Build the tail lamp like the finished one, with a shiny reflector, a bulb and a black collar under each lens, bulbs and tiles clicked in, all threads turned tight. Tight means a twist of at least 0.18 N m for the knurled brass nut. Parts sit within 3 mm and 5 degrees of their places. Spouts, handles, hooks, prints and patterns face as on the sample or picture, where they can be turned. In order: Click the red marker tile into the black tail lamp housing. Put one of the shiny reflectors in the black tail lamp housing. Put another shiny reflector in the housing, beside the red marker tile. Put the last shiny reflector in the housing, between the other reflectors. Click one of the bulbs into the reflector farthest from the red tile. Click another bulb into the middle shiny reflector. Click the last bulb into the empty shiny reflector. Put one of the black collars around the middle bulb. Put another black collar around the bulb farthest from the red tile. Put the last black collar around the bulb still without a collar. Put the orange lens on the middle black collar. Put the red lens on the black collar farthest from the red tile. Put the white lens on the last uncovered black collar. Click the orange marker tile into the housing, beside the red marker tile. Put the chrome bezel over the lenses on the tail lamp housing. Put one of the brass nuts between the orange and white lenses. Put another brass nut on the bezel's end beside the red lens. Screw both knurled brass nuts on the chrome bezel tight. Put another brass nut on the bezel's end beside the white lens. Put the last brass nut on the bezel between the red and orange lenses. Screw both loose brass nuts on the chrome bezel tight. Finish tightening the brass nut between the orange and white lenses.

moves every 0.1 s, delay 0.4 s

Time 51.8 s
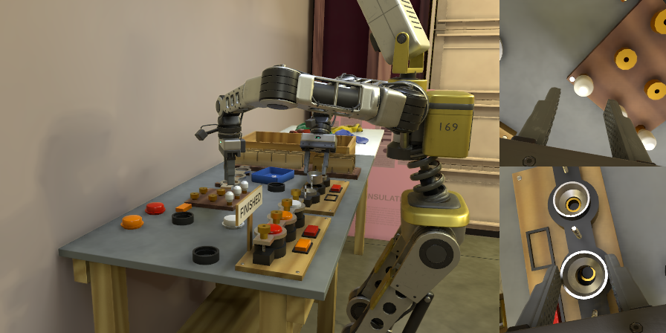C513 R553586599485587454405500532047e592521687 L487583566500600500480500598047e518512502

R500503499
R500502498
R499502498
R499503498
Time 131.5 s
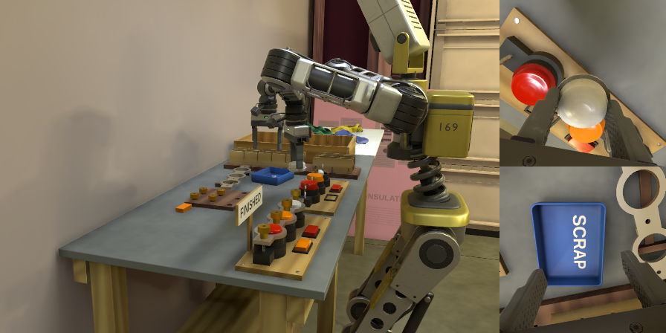C513 R517574651500600500405500532079e582506679 L544576599506600501480500598048e522502529

L528511536
L519518526
L510519514
L503515505
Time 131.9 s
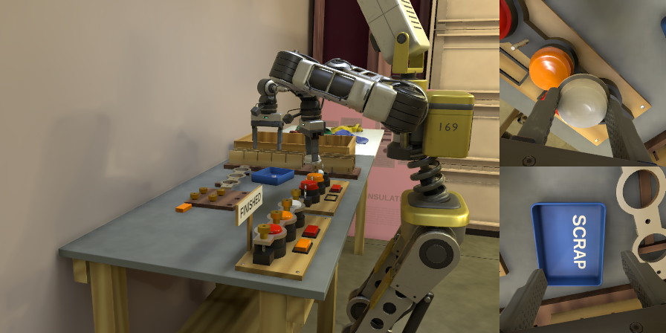C513 R517574651500600500405500532079e582506679 L558576618509600501480500598048e529504549

L500508500
hold
hold
hold
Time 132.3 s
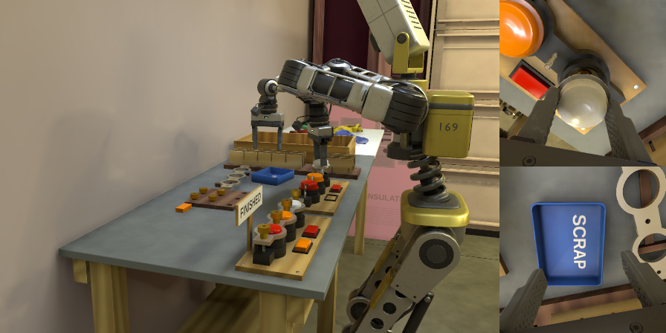C513 R517574650500600500405500532079e582507679 L562583623509600502480500598048e532509557

L499501500
L500503500
L500505500500500499500
L500505500
L499504500
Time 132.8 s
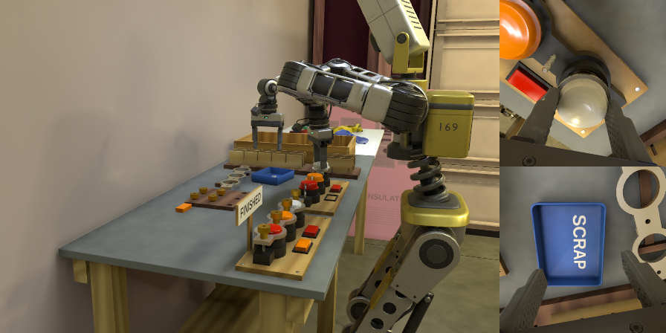C513 R517574650500600500405500532079e582507679 L562584623509600502480500598048e532509557

L500504500
L500503500
L499502499
L498501499500500501500
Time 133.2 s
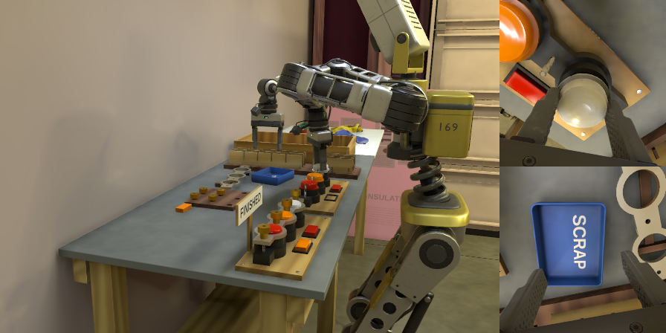C513 R517574651500600500405500532079e582507679 L562586623510600502480500598048e532510557

L498501500500500502500
L499502500499500503500
L500502500499500504500
L501502500499500505500
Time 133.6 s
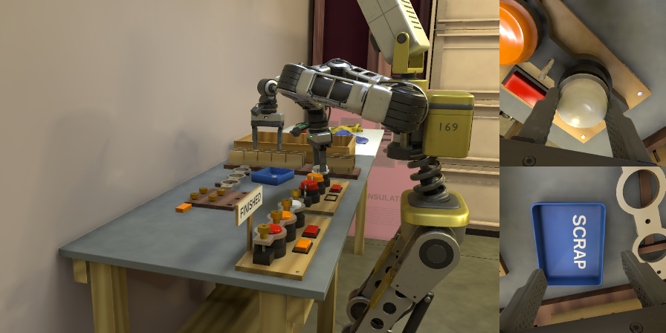C513 R517574650500600500405500532079e582507679 L561587623509600502480500598048e532511557

L502502500499500504500
L501502500499500503500
L500502500
L500502500
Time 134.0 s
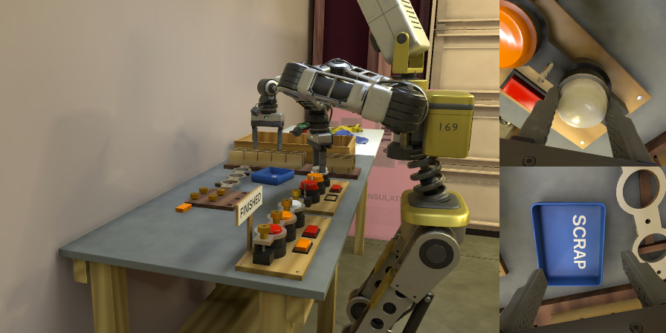C513 R517574650500600500405500532079e582507679 L561588623503600500480500598048e534509559

hold
hold
L500500500
hold
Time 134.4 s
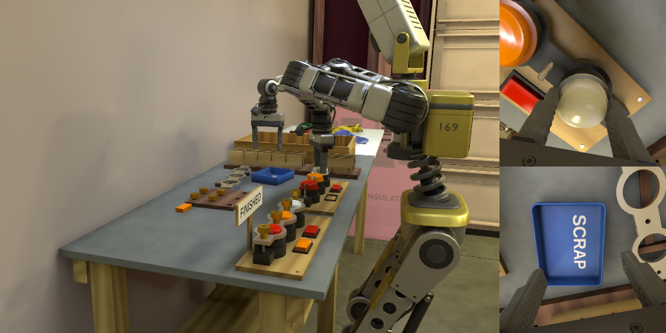C513 R517574650500600500405500532079e582506679 L561588623501600500480500598048e535509560

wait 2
R496502501500499500479 L500500500500500500521
R491505502
R482510504500497500500
R473515506500496500500 L500499500
R466519508500495500500 L500494500
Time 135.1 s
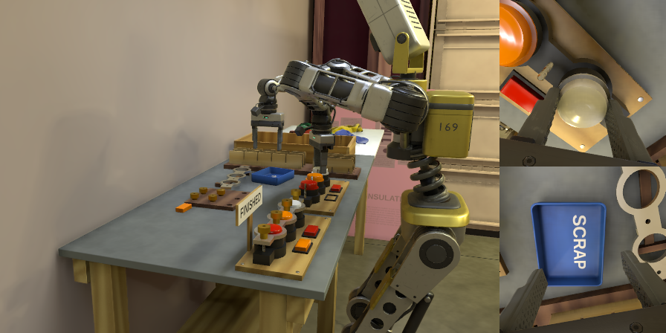C513 R517575651500600500405500531071e582507678 L561588623501600500480500598069e535509560

R462521509500495500500 L500488500
R464520509500495500500 L496477498
R470517507500495501500 L491470494500501500479
R479512505500496501500 L483474490500506500500
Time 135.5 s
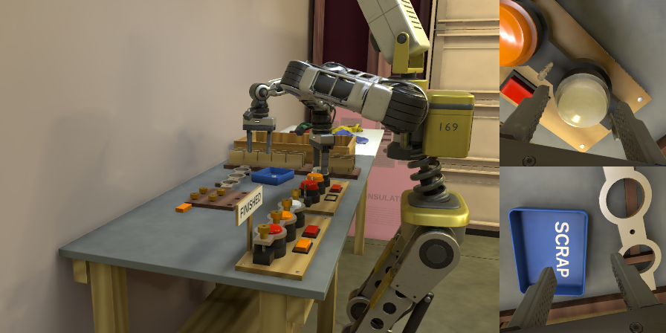C513 R504581654501600500403501525058e574512673 L561586623501600500480500598069e535508560

R486507503 L477484487500512500500
R493503502 L475492486500516500500
L475497485499518500500
R500500500 L473501484499519500500
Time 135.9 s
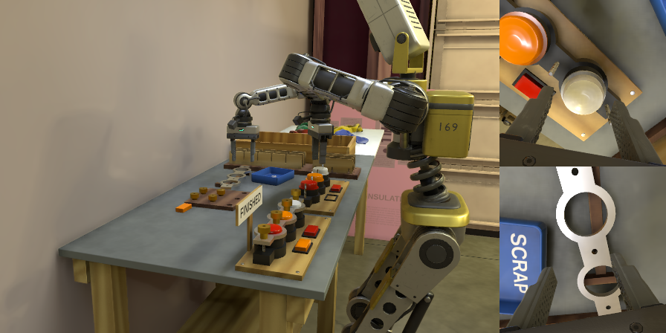C513 R494588656500600499402501520058e564520663 L557577621501600500484500599048e533503555

L470504483499520500500
L468505481500520500500
L467506481500520500500
L466506481500520500500
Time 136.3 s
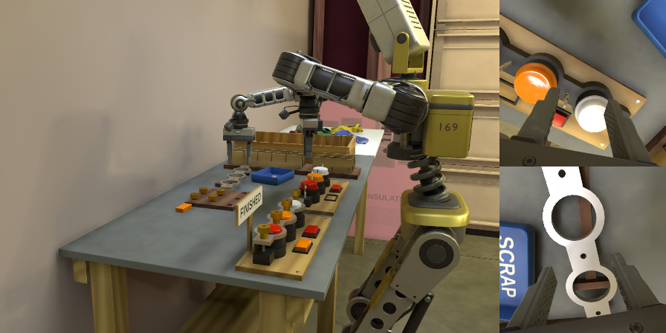C513 R492588657500600500402500519058e563521661 L547575614501600499509501600048e527504547

L466506481499519501500
L466506481499519501500
L466506481500520500500
L466506481500520500500
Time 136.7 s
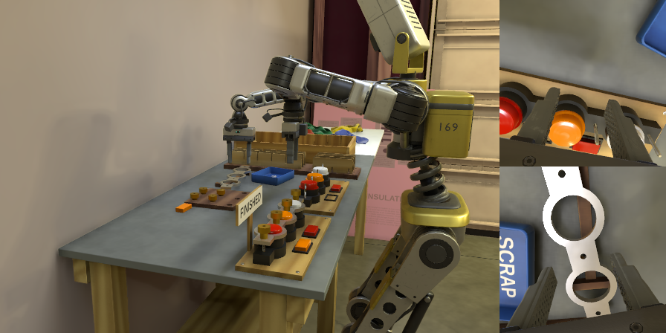C513 R492588657500600500402500519058e563521661 L532577606501600499538501592048e522507537

L466506480500520501500
L466506481500520501500
L466506481500520501500
L467506481499520500500
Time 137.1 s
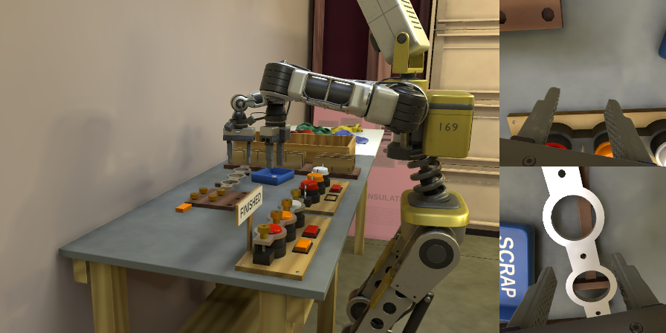C513 R492588656500600500402500519058e563521661 L516580597500600498566501576048e519510528

L466506481499519500500
L466506481500519501500
L466506481500520501500
L466505481500520501500
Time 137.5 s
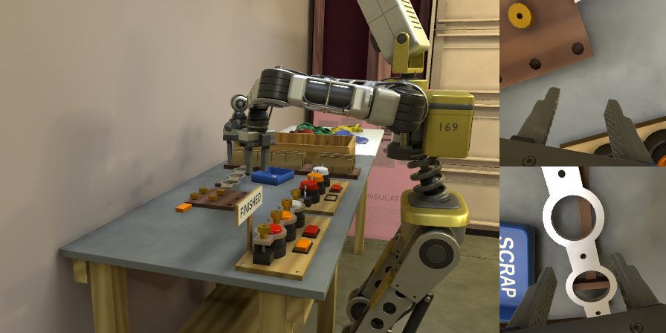C513 R492588657500600500402500519058e563521661 L502582589499600498585502553048e518514521

L466506481500520501500
L466506481500520501500
L466506481500520500500
L467506482500520500500
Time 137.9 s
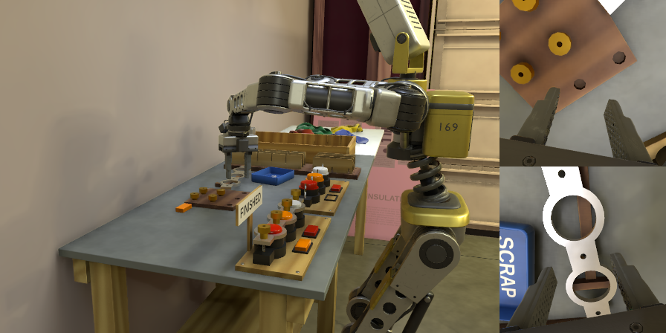C513 R492588657500600500402500519058e563521661 L489585582498600499595503531048e517517516

L467506481500520501500
L466506481500520501500
L466506481500520501500
L469505483500519501500
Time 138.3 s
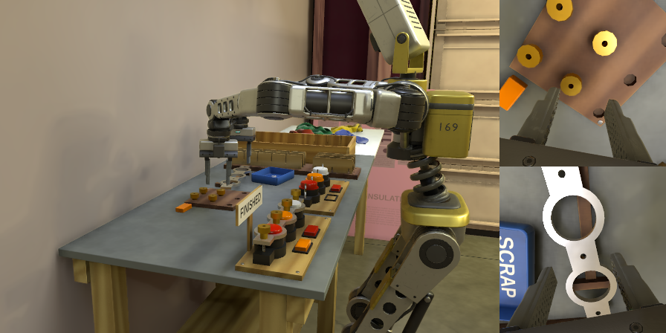C513 R492588657500600500402500519058e563521661 L473588572497600500600503498048e516521515

L472505485500516501500
L480503489500512501500
L487502493500508500500
hold
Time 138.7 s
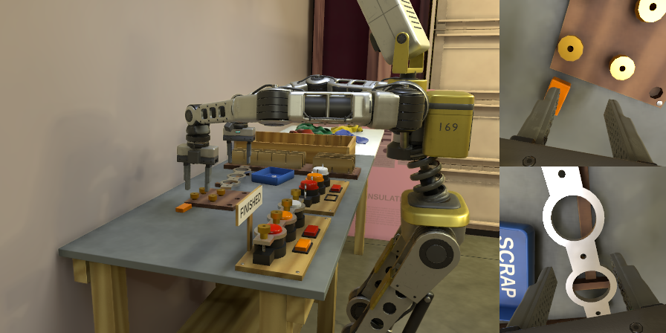C513 R492588657500600500402500519058e563521661 L460590565496600501596504474048e516525518

L498501500
L500501500500500501500
hold
hold
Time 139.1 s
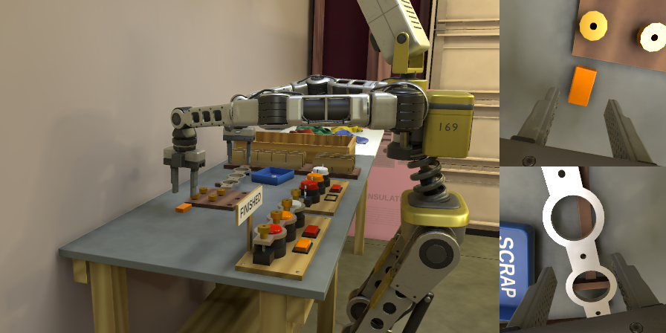C513 R492588657500600500402500519058e563521661 L454591562497600501592504462048e517527524

L500504501
L499510501
L499517500
L500520500
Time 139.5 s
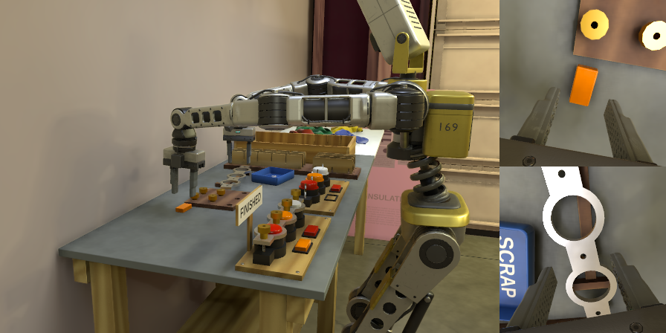C513 R492588656500600500402500519058e563521661 L454591562496600501592504462048e517527523

L500519500
L499516501
L499510500
hold
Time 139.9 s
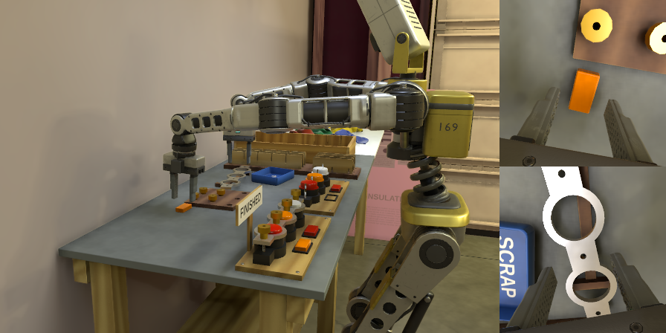C513 R492588657500600500402500519058e563521661 L454597562496600501592504462048e517531525

hold
hold
L500500501500500500467
hold
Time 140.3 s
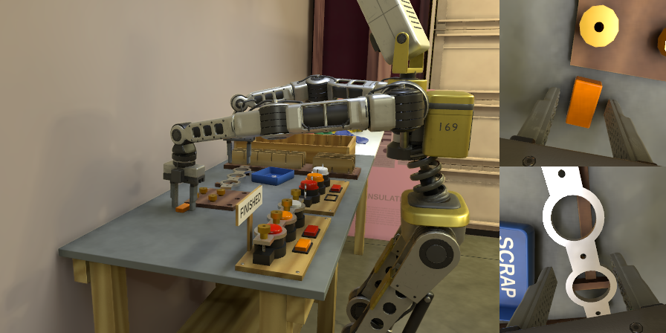C513 R492588657500600500402500519058e563521661 L454602562496600501592504462048e518534527

L500500500
hold
hold
hold
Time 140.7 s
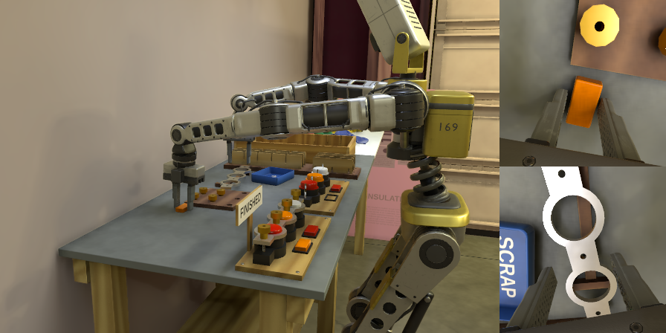C513 R492588657500600500402500519058e563521661 L454602562496600501592504462025e518534527

L500494500
L503487501
L512480503
L524476504
L537476506499499499500
L547480509499499498500e500476470
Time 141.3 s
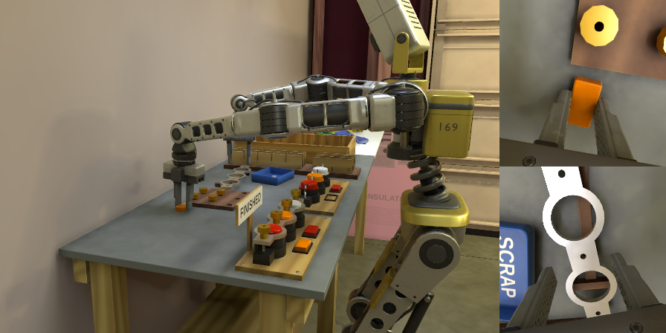C513 R492588657500600500402500519058e563521661 L454599563496600501592505462025e518532525

L551485510499499498500e502481474
L552487510499499498500e502486481
L553488511e502487487
L553488511499499498500
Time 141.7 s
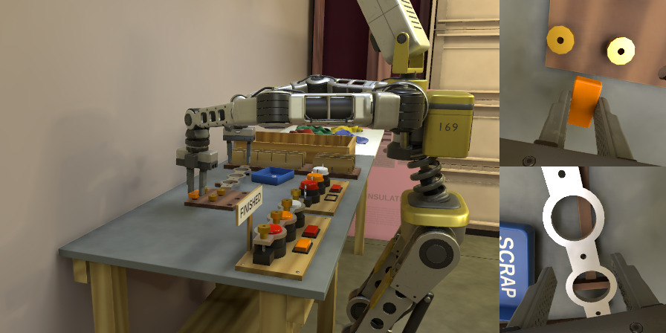C513 R492588657500600500402500519058e563521661 L471589566496600500593504463025e516522511

L552488511
L552488511499499498500
L552488511499499498500
L553488511
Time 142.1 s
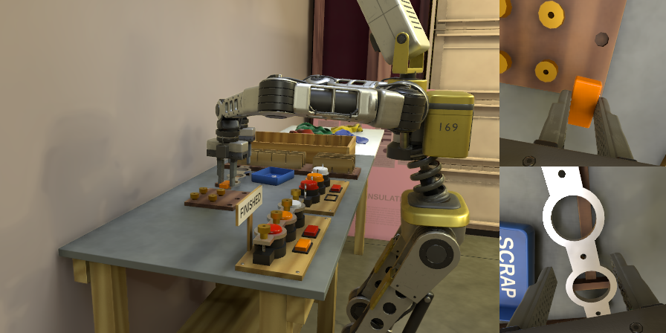C513 R492588657500600500402500519058e563521661 L490584569497600499593502464025e518516504

L553488510499499498500
L552488510e501487513
L551488511499499498500e501487517
L552489511e501489519
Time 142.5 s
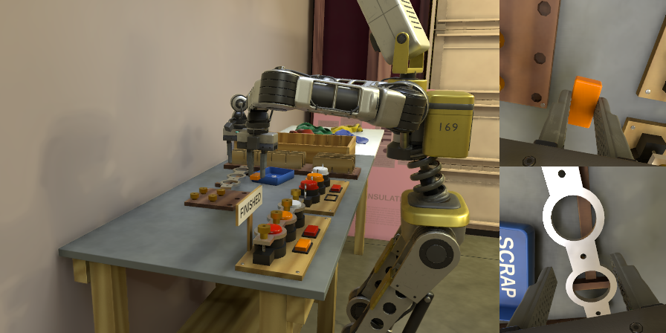C513 R492588657500600500402500519058e563521661 L513579574499600498594500465025e518512504

L552489510499499498500e502489523
L552491510e503489527
L551499510499499498500e504493532
L549510510499499498500
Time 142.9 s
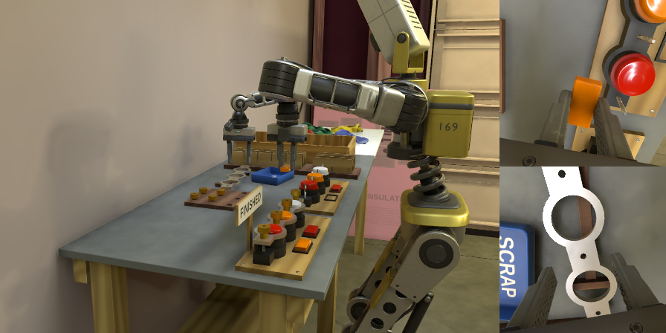C513 R492589657500600500402500519058e563521661 L538574579501600497594498466025e519507511

L540525508
L528538506
L515542503
L507538501
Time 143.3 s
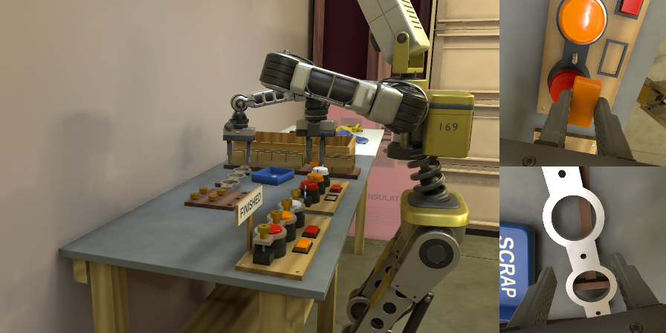C513 R492588657500600500402500519058e563521661 L559575583503600495595496468025e520504524

L502528500
L500517500
L499508500
hold
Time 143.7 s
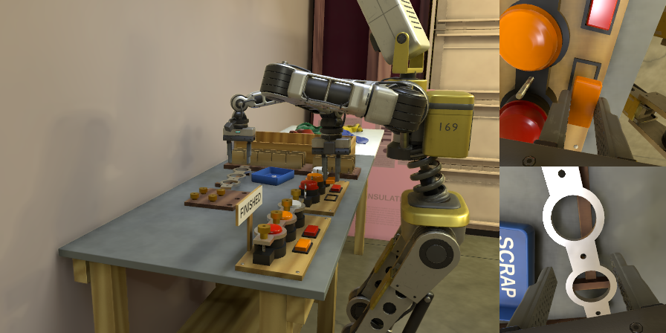C513 R492588657500600500402500519058e563521661 L565590584504600495595495468025e520512533

L500500501
hold
L500500500
L500502499
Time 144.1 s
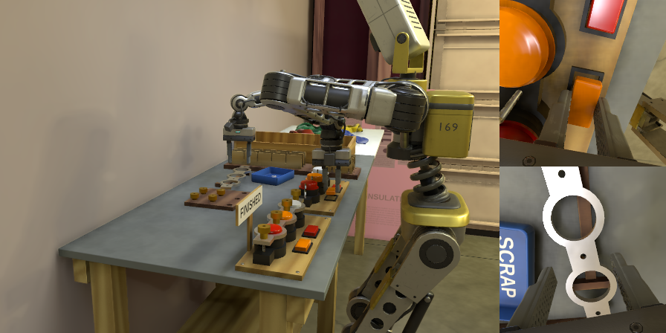C513 R492588657500600500402500519058e563521661 L565595584504600495595495468025e520515534

L500504498
L500505498
L500505498500499500500
L500504499
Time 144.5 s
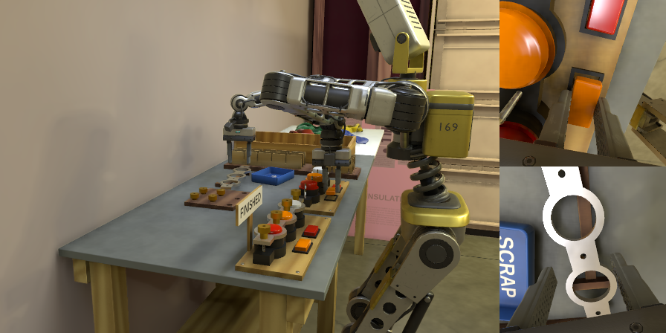C513 R492588657500600500402500519058e563521661 L565595584504600495595495468025e520516534

L500503500
L500502501
L499501502
L499501503
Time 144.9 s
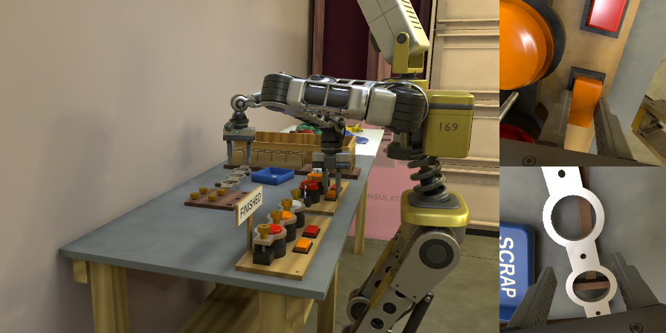C513 R492588657500600500402500519058e563521661 L565597583504600495595495469025e520517534

L499501503
L499501502502500501500
L499502503505500503500
L499502502505500504500
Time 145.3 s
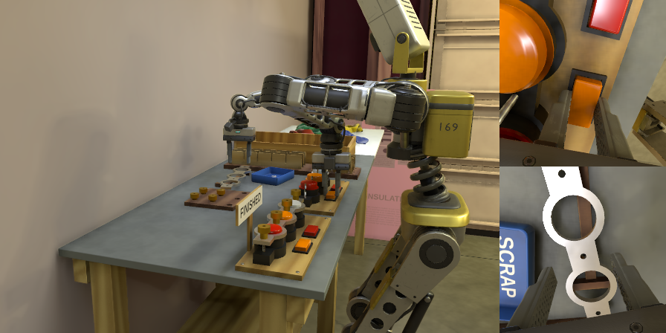C513 R492588657500600500402500519058e563521661 L564598584504600495595495469025e520517535

L500502501504500504500
L500503501
L500504500
L500504500501500500500
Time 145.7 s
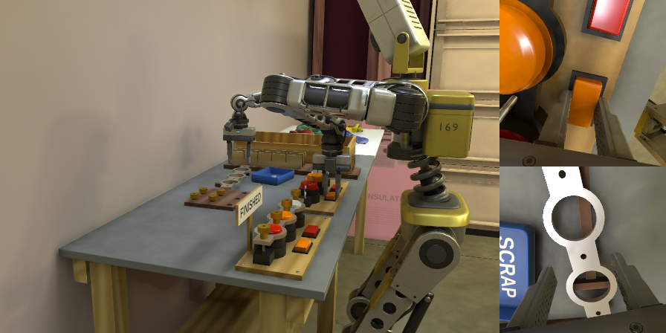C513 R492588656500600500402500519058e563521661 L565599584500600499595500468025e520517535

hold
hold
L500501500
L500499500
